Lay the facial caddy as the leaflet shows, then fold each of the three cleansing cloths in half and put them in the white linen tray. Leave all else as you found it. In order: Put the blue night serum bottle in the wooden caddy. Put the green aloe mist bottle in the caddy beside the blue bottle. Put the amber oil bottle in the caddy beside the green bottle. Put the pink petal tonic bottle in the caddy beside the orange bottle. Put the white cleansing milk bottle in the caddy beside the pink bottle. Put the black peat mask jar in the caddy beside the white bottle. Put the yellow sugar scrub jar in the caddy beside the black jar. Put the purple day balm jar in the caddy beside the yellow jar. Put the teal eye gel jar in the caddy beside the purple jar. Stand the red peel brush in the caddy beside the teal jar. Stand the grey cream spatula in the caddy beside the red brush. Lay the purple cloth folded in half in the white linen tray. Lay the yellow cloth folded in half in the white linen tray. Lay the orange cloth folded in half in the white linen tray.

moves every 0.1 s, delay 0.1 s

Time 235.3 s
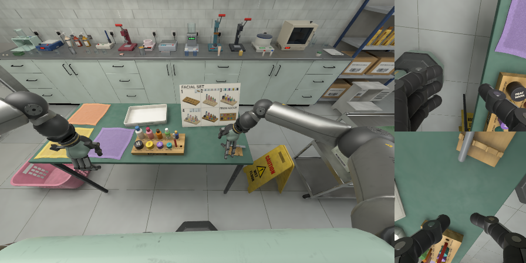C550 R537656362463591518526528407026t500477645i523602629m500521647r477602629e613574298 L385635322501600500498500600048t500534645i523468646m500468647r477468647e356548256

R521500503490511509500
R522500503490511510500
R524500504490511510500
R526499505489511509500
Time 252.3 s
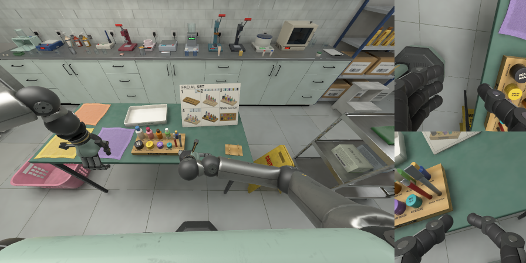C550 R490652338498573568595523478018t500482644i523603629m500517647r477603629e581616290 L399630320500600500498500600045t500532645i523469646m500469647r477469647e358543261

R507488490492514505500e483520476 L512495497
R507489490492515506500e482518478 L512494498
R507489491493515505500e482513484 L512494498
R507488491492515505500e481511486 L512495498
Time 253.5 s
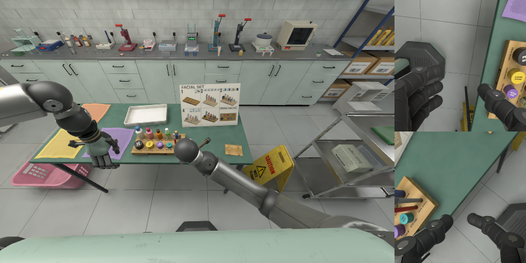C550 R497642329511590542566525429018t500482644i523603629m500517647r477603629e565630273 L411626319500600500498500600045t500532645i523469646m500469647r477469647e362536268

hold
hold
hold
L502499499
hold
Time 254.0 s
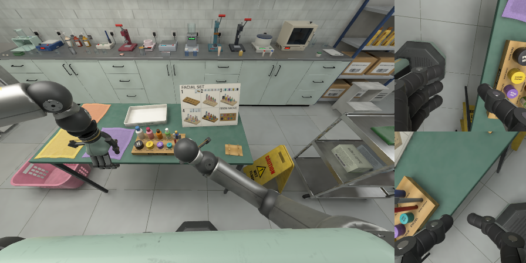C550 R497642329511590542566525430018t500482644i523603629m500517647r477603629e565630273 L411626319501600500498500600045t500532645i523469646m500469647r477469647e362536268

hold
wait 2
R499498501502500501500
R497495505504499502500
R494491509506499502500 L502498499
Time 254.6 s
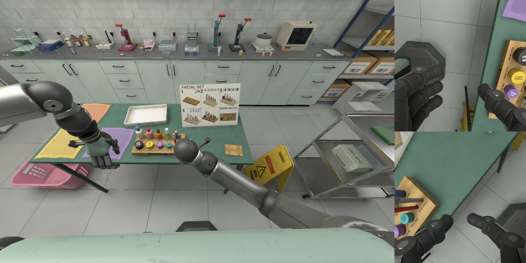C550 R496641330510589544566527430018t500482644i523603629m500517647r477603629e565629274 L411626319501600500498500600045t500532645i523469646m500469647r477469647e362536268

R491487512509499504500
R488484515512498505500 L501499499
R485481517513497507500
R480477518514496508500
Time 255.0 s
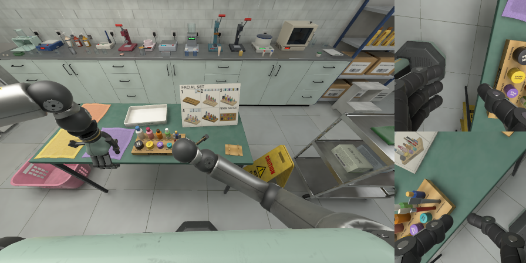C550 R492637335505584555566538435018t500482644i523603629m500517647r477603629e567626279 L411625319501600500498500600045t500532645i523469646m500469647r477469647e362536268

R477475517515495510500e506485522
R475473516516493511500e507482523
R473472513515492512500
R472473509513490512500
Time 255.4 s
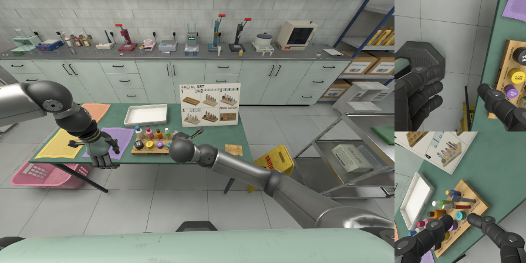C550 R482626344490569572564560451018t500482644i523603629m500517647r477603629e570619289 L411625319501600500498500600045t500532645i523469646m500469647r477469647e362536268

R472475505511488512500
R472477501509486513500
R474482497506485512500e513466525
R479488492503484510500e513461524
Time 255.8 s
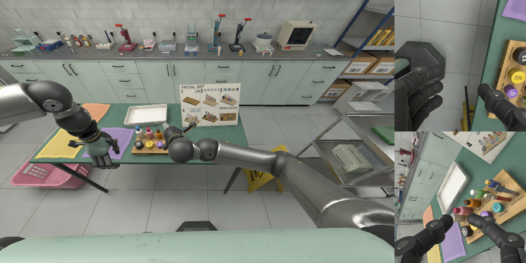C550 R468615347466552579557578473018t500482644i523603629m500517647r477603629e575606301 L411625318501600500498500600045t500532645i523469646m500469647r477469647e362536268

R484495490499484508500e515460521
R491502488495484506500e516457517
R500508487491486502500e516456515
R510512488487488499500e516452513
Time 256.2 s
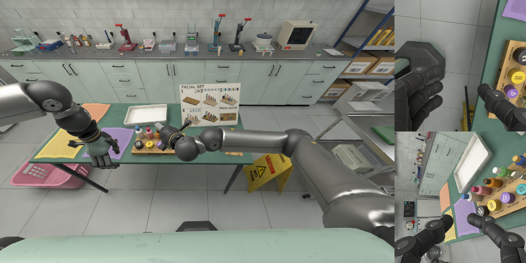C550 R460612344444546569551585486018t500482644i523603629m500517647r477603629e581587311 L411625318501600500498500600045t500532645i523469646m500469647r477469647e362536268

R519516490484492497500e515451510
R529518493482496495500e516448507
R539518495481499492500e517448503
R546516497480503490500e515452499
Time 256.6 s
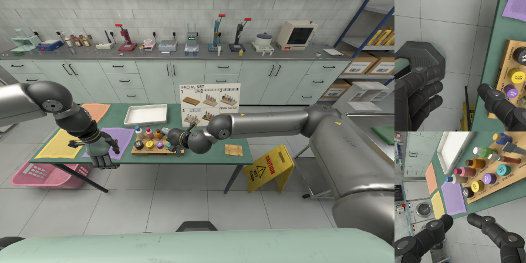C550 R467619339438561550556579474018t500482644i523603629m500517647r477603629e588566315 L411625318501600500498500600045t500532645i523469646m500469647r477469647e362536268

R553514498479507489500e515453496
R557510498480511488500e512455494
R561505498480515488500e512456491
R561500497481517488500e511460489
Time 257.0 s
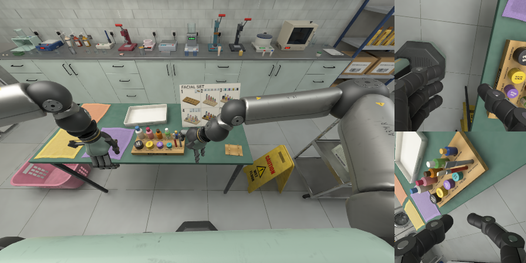C550 R489626338453582534562558447018t500482644i523603629m500517647r477603629e596546313 L411625318501600500498500600045t500532645i523469646m500469647r477469647e361536267

R561496496483519488500e511463487
R560493495484521489500e509466486
R555490493486522490500e508470486
R551488491487522490500e508473486
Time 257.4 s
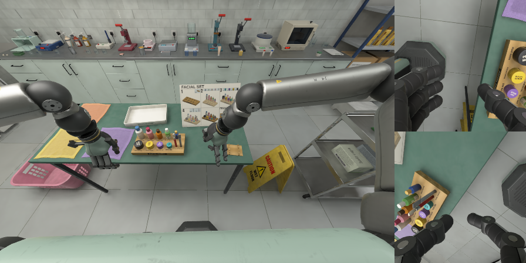C550 R516625336475595521550531419018t500482644i523603629m500517647r477603629e602530307 L411625318501600500498500600045t500532645i523469646m500469647r477469647e361536267

R546487490488520491500e508476486
R540487490490519493500e506480487
R533488490492517494500e504484489
R528489490493515494500e503487491
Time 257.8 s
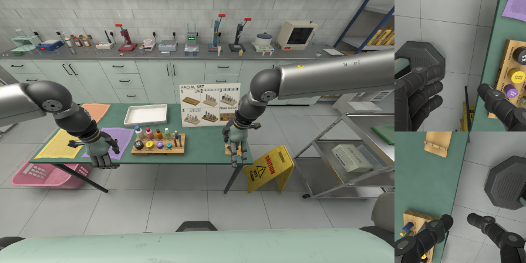C550 R538620331492599508521509403018t500482644i523603629m500517647r477603629e607518299 L411625318501600500498500600045t500532645i523469646m500469647r477469647e361536268

R523489492495512495500e502489493
R517492493496509497500e501491494
R511494494497507498500e500495497
R506497496498504498500e499498500
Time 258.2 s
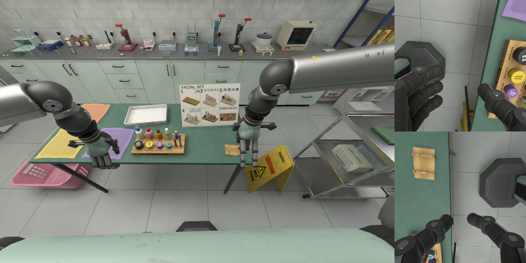C550 R547616328499600501504501400018t500482644i523603629m500517647r477603629e608515296 L411625319501600500498500600045t500532645i523469646m500469647r477469647e361536268

hold
R501499499
hold
hold
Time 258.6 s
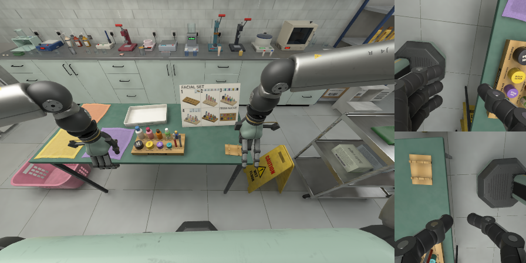C550 R548615327500600500502500400018t500482644i523603629m500517647r477603629e608514296 L411625318500600500498500600045t500532645i523469646m500469647r477469647e361536268

Rt500499501m500501500
Rt500491503i500496503m500508502r500496503
Rt500477506i500487510m500527505r500487510
Rt500456504i500479514m500540503r500478515
Rt500451498i500477513m500546498r500476514
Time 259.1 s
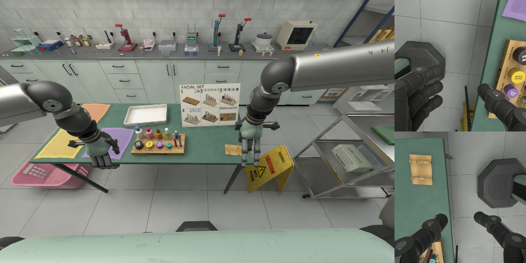C550 R547615328500600500502500400046t500469649i523595635m500533651r477595635e608514296 L411625318500600500498500600045t500532645i523469646m500469647r477469647e361536268

Rt500462495i500483509m500533495
Rt500478493m500519495
Rt500490496
Rt500496498m500503499
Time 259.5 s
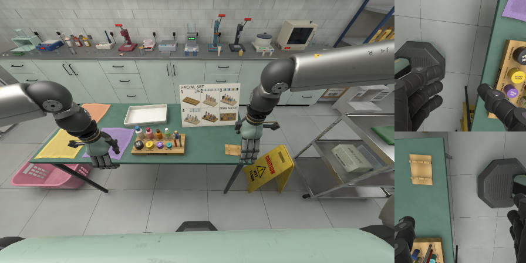C550 R547615328500600500502500400126t500427646i523575646m500572647r477575646e608514296 L411625318500600500498500600045t500532645i523469646m500469647r477469647e361536268

Ri500499500
B502503500
B506509500
B512516500
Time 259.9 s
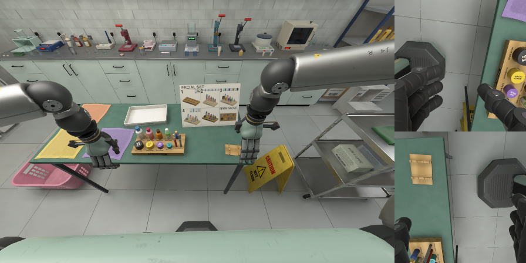C550 R547615328500600500502500400126t500424645i523574647m500574646r477575646e607514296 L411625319500600500498500600045t500532645i523469646m500469647r477469647e360536268

B517523500
B521529500
B525534501
B528539501
